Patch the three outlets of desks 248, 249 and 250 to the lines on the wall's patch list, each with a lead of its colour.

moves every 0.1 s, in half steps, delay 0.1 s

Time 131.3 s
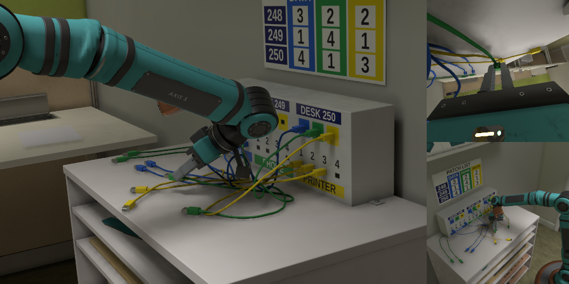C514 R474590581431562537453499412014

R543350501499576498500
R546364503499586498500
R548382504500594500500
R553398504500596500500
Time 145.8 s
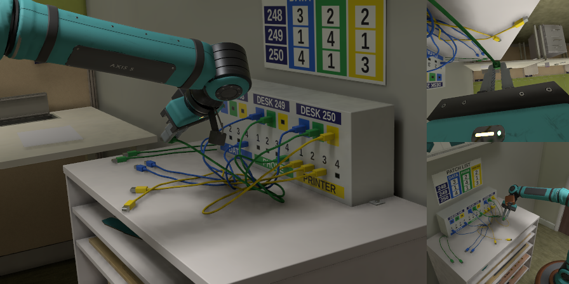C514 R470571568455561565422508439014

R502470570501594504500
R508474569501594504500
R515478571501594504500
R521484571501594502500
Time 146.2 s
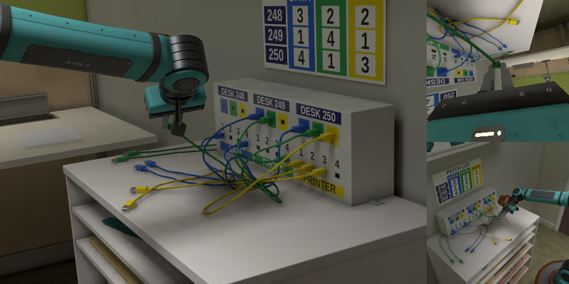C514 R471567578488561578402506481014

R530492570501592502500
R534498571503590501500
R536502564504580501500
R536504557504570501500
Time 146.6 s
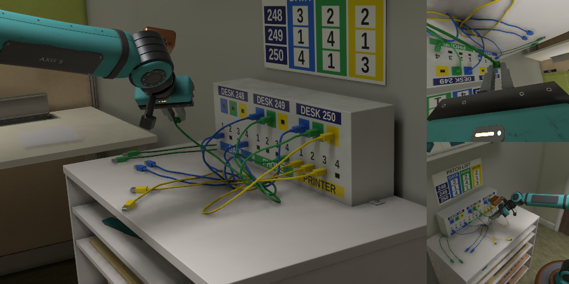C514 R476567589523562575404504526014

R535506549504560501500
R535510545504554501500
R536514542504550501500
R536516542502548499500
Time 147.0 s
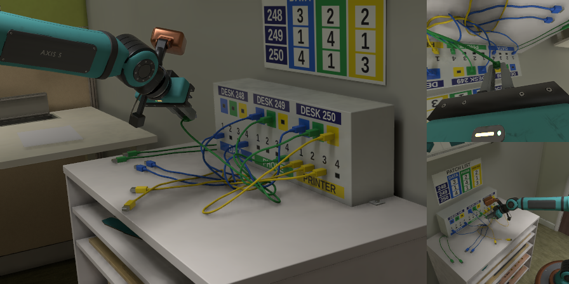C514 R482569597546561565417502556014

R536518540502548499500
R543524542502548499500
R553532547504550501500
R563540552504552501500
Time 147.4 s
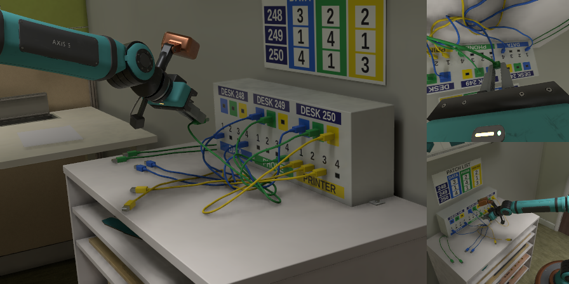C514 R488573602558561554431502572014

R579556559504548501500
R591572565504542499500
R598582565502530499500
R591584558501518497500
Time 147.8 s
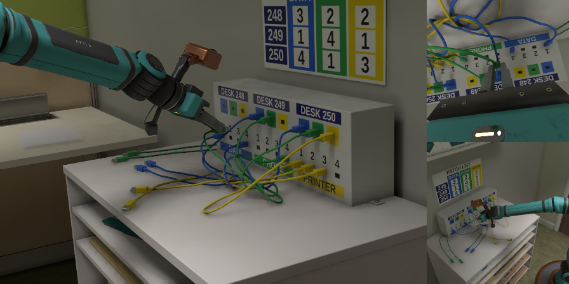C514 R500583611568561540449500586014

R576574545
R558558532
R539538520502502499500
R521522512
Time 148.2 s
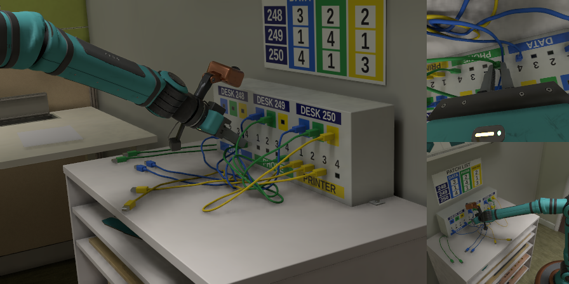C514 R511593618571560538453500588014

R508510505
hold
hold
hold
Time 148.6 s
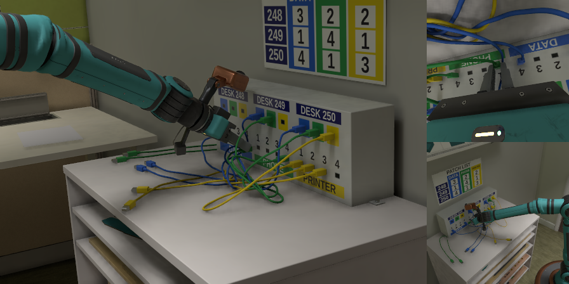C514 R512594618571560538453500588014

hold
R503500501
R507500502
R512500504
R513500506
R513498506
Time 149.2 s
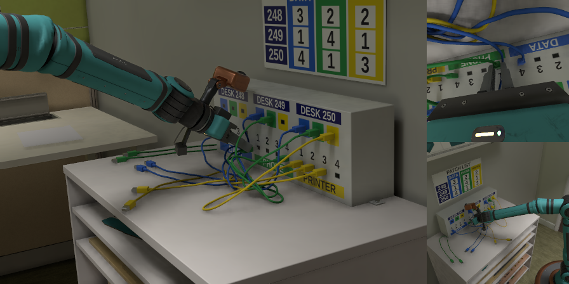C514 R513594619571560538453500588014

R513498508
R513498506
hold
hold
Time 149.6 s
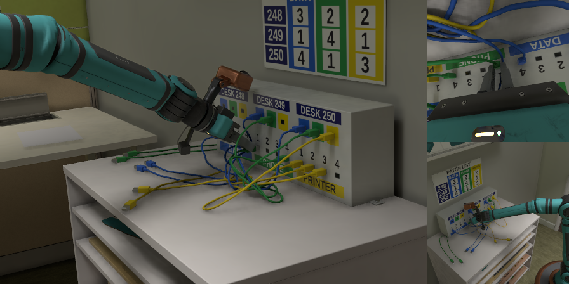C514 R514594620570560538453500588014

R499498498500500500500
hold
hold
hold
hold
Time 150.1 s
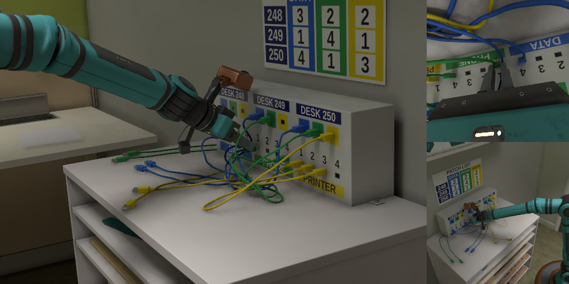C514 R514594620570561538453500588014

hold
R501500497501500497500
hold
hold
hold
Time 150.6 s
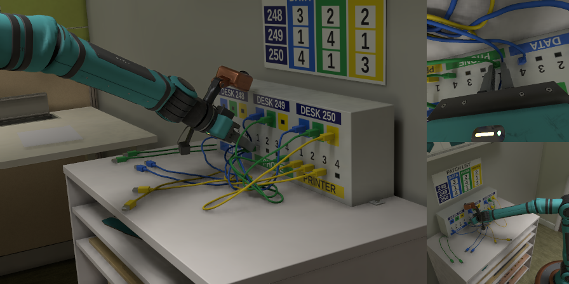C514 R514594619571560538453500588014

hold
hold
R499498498
R497498499
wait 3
R502498499
R504498501
R509498501
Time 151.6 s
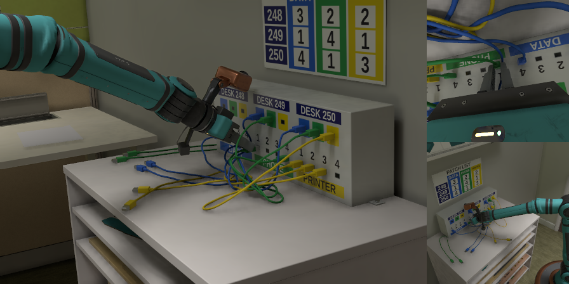C514 R514594619571560538453500588014

R512498504
R512498504
hold
R499498498500500500500
